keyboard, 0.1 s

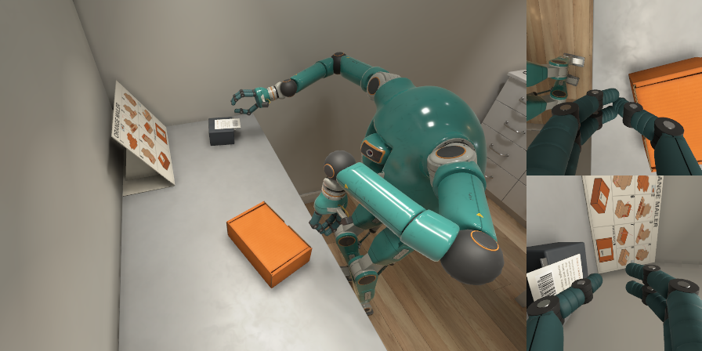R -105 651 1145, -95 26 -19, -26 -96 -6, 26, tips 0 -22 146, 12 21 147, -12 21 146. L 184 686 528, 0 100 0, -94 0 -34, 0, tips 0 7 145, 12 -3 146, -12 -3 146. Base. Camera 831, 1 68 74, 100 -2 0

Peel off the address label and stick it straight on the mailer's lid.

B -4 1 -1.1
